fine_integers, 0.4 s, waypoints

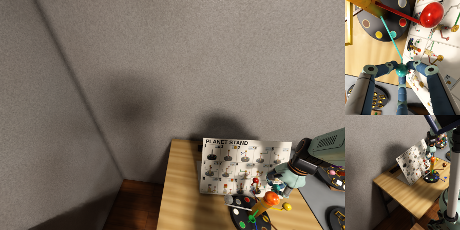R 362 -210 136, -1 0 -100, 97 -24 -1, 24, tips 0 -21 146, 16 9 147, -17 9 146. Base. Camera 58 221 733, 79 10 -61, 12 -99 0
36174,-20963,13568,-24682,-19314,138,2351,0,-2080,14636,1623,938,14672,-1730,946,14607,0,0,0

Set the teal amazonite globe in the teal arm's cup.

36189,-21007,13668,-24659,-19377,158,4999,0,-3845,14657,3334,1921,14702,-3281,1877,14631,-93,-17,1
